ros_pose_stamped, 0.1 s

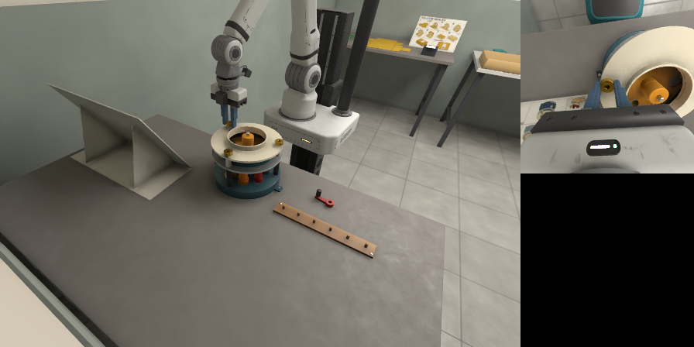R 423 -68 170, 0 0 -100, -5 100 0, 24. Base. Camera 993 458 578, -64 -44 -63, -59 80 5
pose: {position: {x: 0.4231, y: -0.0679, z: 0.1704}, orientation: {x: 0.027, y: -1.000, z: 0.001, w: 0.000}}
gripper: {position: 0.0241}
base: {forward: 0.0000, left: 0.0000, turn_left: 0.000}

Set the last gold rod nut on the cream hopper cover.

pose: {position: {x: 0.4228, y: -0.0672, z: 0.1692}, orientation: {x: 0.204, y: -0.979, z: 0.001, w: 0.000}}
gripper: {position: 0.0391}
